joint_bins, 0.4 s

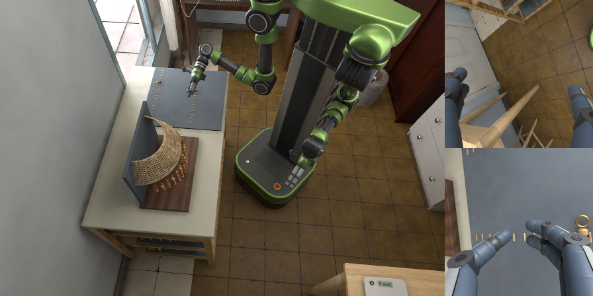R joints 72 -14 122 67 -101 83, 328 -458 85, 49 -5 -87, -71 -60 -37, 18, tips 0 -18 146, 12 17 146, -12 17 147. L joints 8 -34 134 0 -108 0, 299 252 22, 52 7 -85, -84 -11 -53, 126, tips 0 75 145, 12 -74 147, -12 -74 146. Torso joints 595. Base. Camera 974 427 1340, -36 -35 -86, -70 71 0

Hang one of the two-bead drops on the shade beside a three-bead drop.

129 136 130 88 120 169 38 128 128 128 128 128 128 128 128 128 128 128 128 128 128 128 255 128 128 128 128 128 128 128 128 128 128 128 128 128
